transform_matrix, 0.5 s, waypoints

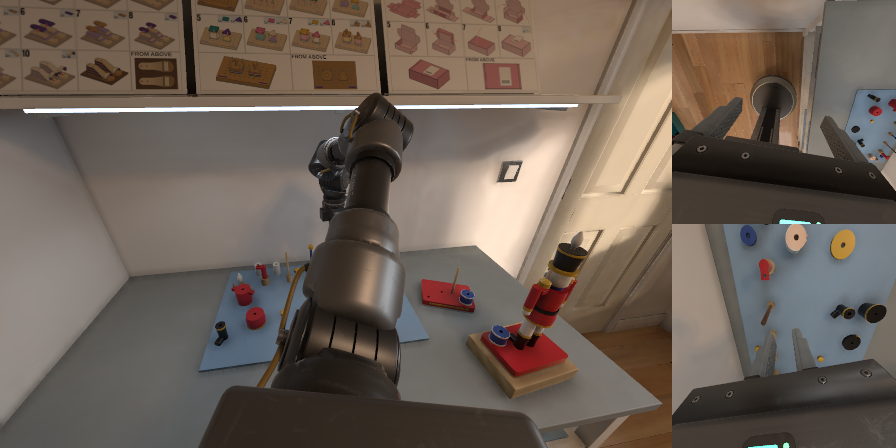R 126 -817 197, 0 0 -100, -44 90 0, 24. L 456 -24 504, 0 0 -100, 0 -100 0, 110. Base. Head -85 28. Camera 58 -91 635, 8 -88 -47, -100 -9 0
right matrix: -0.897 -0.442 -0.002 0.126 -0.442 0.897 -0.003 -0.817 0.003 -0.002 -1.000 0.197; gripper: 0.024
left matrix: 1.000 0.001 0.000 0.456 0.001 -1.000 0.001 -0.024 0.000 -0.001 -1.000 0.504; gripper: 0.110
base: 0.000 0.000 0.000
head: -1.484 0.485

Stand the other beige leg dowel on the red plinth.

right matrix: -0.736 -0.677 0.002 0.282 -0.677 0.736 -0.003 -0.814 0.000 -0.003 -1.000 0.188
left matrix: 1.000 0.001 -0.001 0.456 0.001 -1.000 0.000 -0.024 -0.001 0.000 -1.000 0.504
